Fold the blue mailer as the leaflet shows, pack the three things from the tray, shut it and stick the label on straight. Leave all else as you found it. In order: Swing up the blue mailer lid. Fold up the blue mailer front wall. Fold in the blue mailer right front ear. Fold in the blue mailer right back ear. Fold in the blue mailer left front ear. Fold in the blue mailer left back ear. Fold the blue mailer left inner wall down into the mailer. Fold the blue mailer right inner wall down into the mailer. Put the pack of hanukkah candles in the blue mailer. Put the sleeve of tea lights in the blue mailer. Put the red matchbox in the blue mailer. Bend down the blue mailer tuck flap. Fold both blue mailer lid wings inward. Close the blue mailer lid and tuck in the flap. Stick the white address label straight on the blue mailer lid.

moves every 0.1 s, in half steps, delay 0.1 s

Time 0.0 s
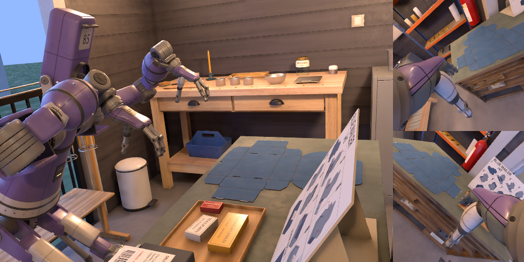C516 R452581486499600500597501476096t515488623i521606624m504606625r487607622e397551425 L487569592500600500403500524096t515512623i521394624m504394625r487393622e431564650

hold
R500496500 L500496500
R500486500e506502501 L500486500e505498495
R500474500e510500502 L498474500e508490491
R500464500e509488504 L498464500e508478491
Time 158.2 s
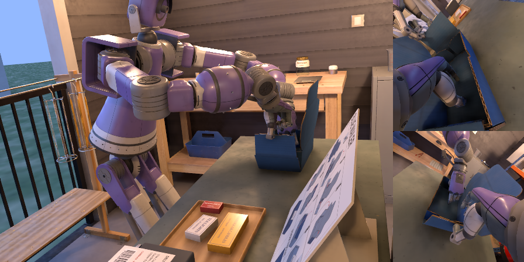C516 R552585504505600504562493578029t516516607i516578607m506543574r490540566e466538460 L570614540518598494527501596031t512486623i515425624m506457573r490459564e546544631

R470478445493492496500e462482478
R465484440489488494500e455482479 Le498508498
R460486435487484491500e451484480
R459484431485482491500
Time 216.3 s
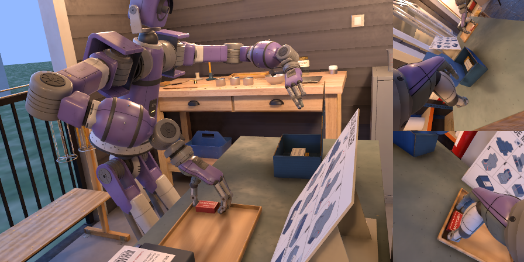C516 R498613457500600500593500463060t515505624i521580625m504580625r488579622e409530454 L588580568529592473538515591037t515489624i515417626m507457574r490459566e538534658

Rt500507500i500495500m500495500r500495500
Rt500506500i500495500m500495500r500495500
Rt500501500i500494500m500495500r500495500
Rt500505500i500498500m500499500
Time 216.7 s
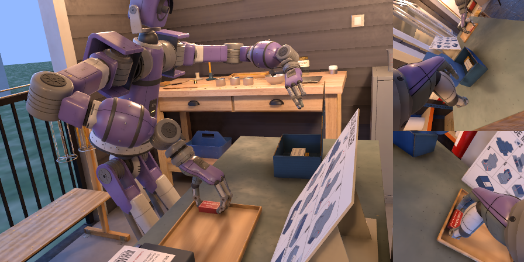C516 R498613457500600500593500463050t515510624i521575626m504575625r487574622e409530454 L588580568529592473538515591037t515489624i515417626m507457574r490459566e538534658

Rt500511499i500497499r500499500
Rt501517499i500495499m500499499r500499500
Ri500494499r500498499
Rt500515499i500491499m500495499
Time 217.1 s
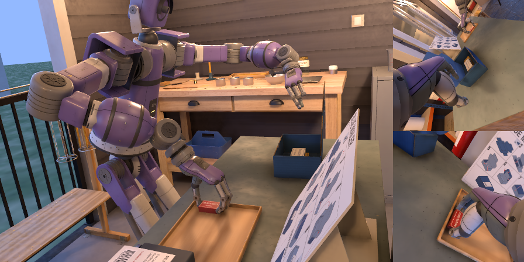C516 R498613457500600500593500463048t516512624i521575625m504575625r487573622e409530454 L588580568529592473538515591037t515489624i515417626m507457574r490459566e538534658

hold
hold
R493464503
R489428506
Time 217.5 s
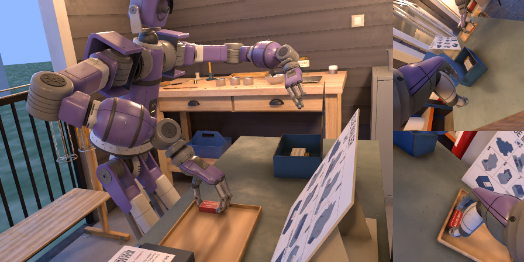C516 R498610457500600500593500463047t516512624i521575626m504574625r487573622e408529455 L588581568529592473538515591037t515489624i515417626m507457574r490459566e538534658

R494410511
R509414516
R537430522
R562454525502498500500
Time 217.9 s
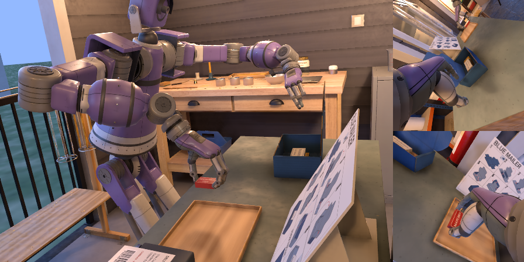C516 R500593461500600500593500463047t515512624i521575626m504574625r487573622e405526455 L588580568529592473538515591037t515489624i515417626m507457574r490459566e538534658

R584476527e586520476
R596492529e602522477
R606496531498498500500e613522484
R606502533e613528494
